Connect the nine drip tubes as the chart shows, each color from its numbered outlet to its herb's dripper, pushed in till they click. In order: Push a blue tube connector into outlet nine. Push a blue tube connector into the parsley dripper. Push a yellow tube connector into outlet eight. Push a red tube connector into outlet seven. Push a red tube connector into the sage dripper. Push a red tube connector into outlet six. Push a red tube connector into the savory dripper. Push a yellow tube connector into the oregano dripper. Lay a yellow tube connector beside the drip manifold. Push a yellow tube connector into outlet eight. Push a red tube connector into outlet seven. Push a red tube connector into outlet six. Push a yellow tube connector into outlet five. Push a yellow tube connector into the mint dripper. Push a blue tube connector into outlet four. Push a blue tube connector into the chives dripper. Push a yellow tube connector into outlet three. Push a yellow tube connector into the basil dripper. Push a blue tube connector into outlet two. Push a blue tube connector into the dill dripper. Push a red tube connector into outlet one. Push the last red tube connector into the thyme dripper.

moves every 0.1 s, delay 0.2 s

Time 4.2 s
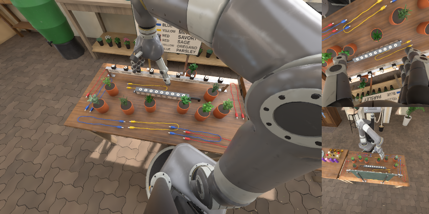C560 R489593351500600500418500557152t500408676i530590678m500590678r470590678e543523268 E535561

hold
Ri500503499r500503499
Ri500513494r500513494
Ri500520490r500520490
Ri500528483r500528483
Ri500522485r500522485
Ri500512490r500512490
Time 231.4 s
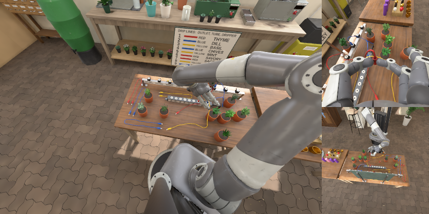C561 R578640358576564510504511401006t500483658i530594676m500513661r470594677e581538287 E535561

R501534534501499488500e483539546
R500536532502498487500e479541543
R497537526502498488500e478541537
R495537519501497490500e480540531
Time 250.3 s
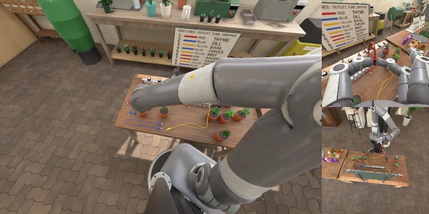C560 R535602345576536554560495420006t500483659i530596676m500512661r470596676e554523267 E535561

R489454495e500495478
R491457496e506498489
R491456497
R489453495
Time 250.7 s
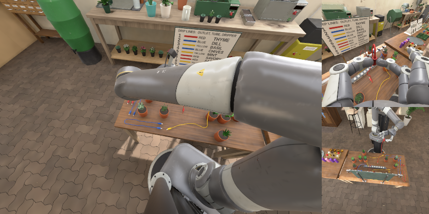C560 R530584343576536554560496420006t500483659i530595676m500512661r470595676e553520256 E535561

R490461494501501499500
R493476496501502499500
R497489499
R499496499t500514491i500498501m500478485r500499501
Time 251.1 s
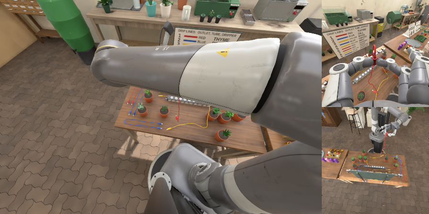C560 R526566341576536554559496420006t500483659i530595676m500512661r470595676e555519253 E535561

Rt500511493i500496502m500483489r500496501
Rt500508495m500487493
Ri500499500r500499500
hold
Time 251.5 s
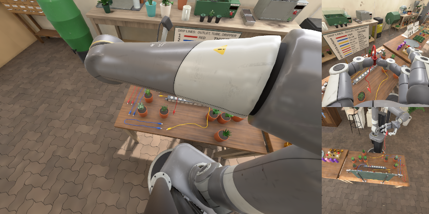C560 R525564340577536553558496419006t500483659i530593677m500512661r470593677e553519251 E535561

R500500500i500502499r500502499
hold
hold
hold
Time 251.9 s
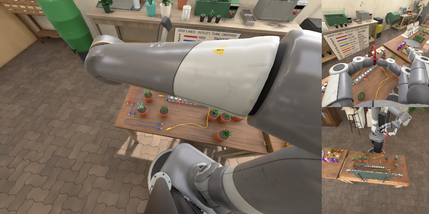C560 R525564340577535553558496419006t500483659i530593677m500512661r470593677e553519251 E535561

Re501500502
Re503501506
Re505502509
R501500500500501500500e505502509
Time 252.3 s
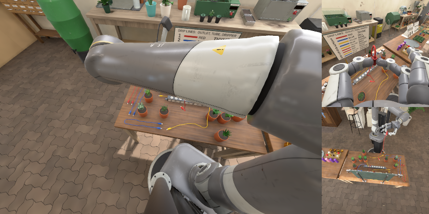C560 R525564340577535553558496419006t500483659i530594677m500512661r470593676e553519252 E535561

R502510500500502500500e497501505
R503523500500504500500e486499497
R504527499500505500500m500487492r500501500e479498493
R504525498500504500500t500510494m500484490e487500500
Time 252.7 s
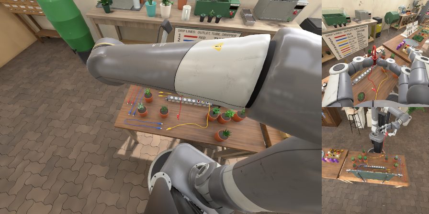C560 R526568341578536551556495418006t500483659i530594677m500512661r470593676e554520255 E535561

R505524499500503501500t500511493m500482488r500501500
R509527500500504501500t500513492m500480486
R513530500500505500500t500511493m500481488
R518531498499504500500t500513492m500480486
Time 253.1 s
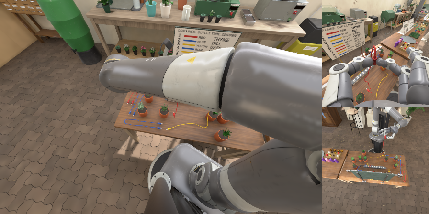C560 R528579340581535546551496414006t500483659i530594677m500512661r470595676e548520255 E535561

R523529497499504500500t500514491m500477485e507502511
R525528497500505501500t500516490m500475483e508503512
R524528498500505501500e508504512
R523528498500504500500e508504513
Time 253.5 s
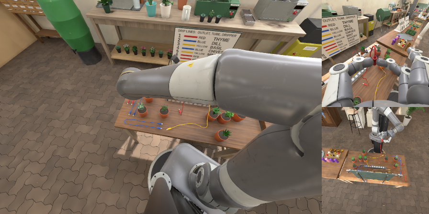C560 R537592339584535540545495411006t500483659i530594677m500512661r470595676e550521262 E535561

R524528498500504500500m500476483e508505515
R523529501499504500500t500515490m500477484e509507519
R522530504499504500500m500476483e510509523
R521530506500504501500t500512492i500498500m500481487r500498501e510511526
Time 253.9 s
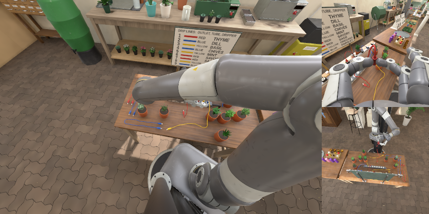C560 R549607338587535534538495408006t500483659i530594677m500512661r470595676e555524271 E535561

R520530506500503501500t500510493m500483489e511512526
R520530506500503500500t500512493i500499500m500481488r500499500e510514526
R520530507500503500500t500513492i500502500m500479486e510515526
R520530507500503500500t500514491m500478485e511516526
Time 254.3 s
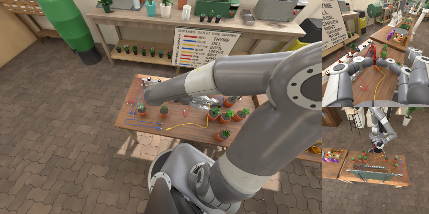C560 R557618341589535530533495406006t500483659i530592677m500512661r470593677e558528279 E535561

R520530507500503501500i500501500m500479486r500501500e511518526
R518530511500503501500t500515490m500477484e511520526
R515528516500503500500t500516490m500475483e509522526
R511526521500503500500e507524527
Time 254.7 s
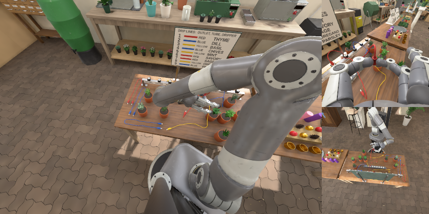C560 R565632344590535525528496404006t500483659i530594677m500512661r470594676e562536291 E535561

R509525524500503500500e507525527
R508524527500502500500e506526526
R507524528500502501500e506526524
R506524528500502501500e505527522
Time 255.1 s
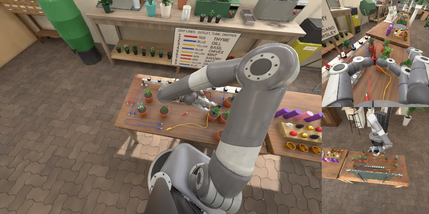C561 R571645355592535519522495403006t500483659i530594677m500512661r470594677e566549306 E535561

R507524528500502500500e505528521
R507524528500502500500e505528520
R507523528e505528518
R506525525501501501500e504529517
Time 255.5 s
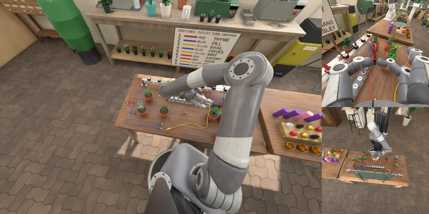C561 R574654366592535515518495402006t500483659i530594677m500512661r470594677e567559314 E535561

R504527523501501501500e502531516
R501532519500501500500e499532516
R498536513e496533516
R495539509e495533514
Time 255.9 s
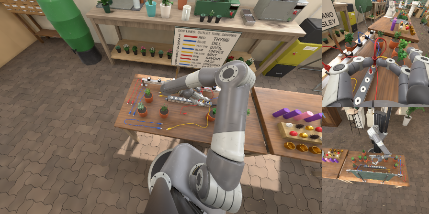C561 R576668378593535512514495401006t500483659i530594677m500512661r470594677e567576324 E535561

R494540505e495533512
R495537503e496530510
R496531502e497524507
R498522501e499517504
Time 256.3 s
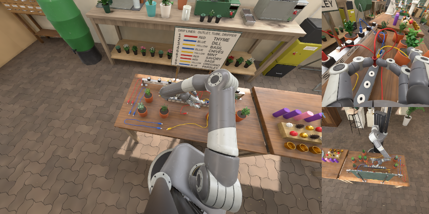C561 R574683380593535512514495401006t500483659i530594677m500512661r470594677e565587329 E535561

R499513500
R500506500m500476483
R500502500t500513492i500499500m500481488r500499500
Rt500509494i500497501m500486492r500497501
